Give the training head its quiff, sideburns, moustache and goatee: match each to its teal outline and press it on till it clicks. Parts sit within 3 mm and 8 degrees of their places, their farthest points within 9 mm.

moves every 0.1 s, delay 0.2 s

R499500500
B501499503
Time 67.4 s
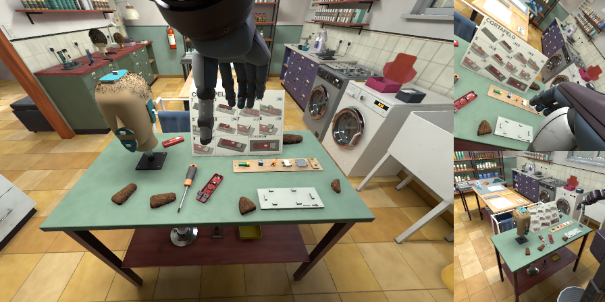C540 R498525299500600500535500594081t513490603i518589604m503590605r489590602l476588586e549482242 E521540

B504495513
B509490526
B513485538
B517481549
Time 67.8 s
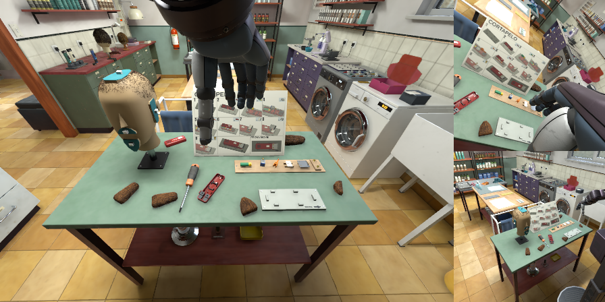C540 R498525299500600500535500594081t513490603i518589604m503590605r489590602l476588586e550482243 E521540

B520477558
B523474566
B525472572
B527471577
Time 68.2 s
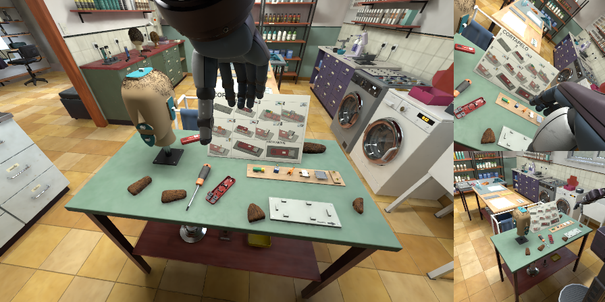C540 R498525299500600500535500594081t513490603i518589604m503590605r489590602l476588586e549482242 E521540

B528471578
B528471577
B526472574
B524474569
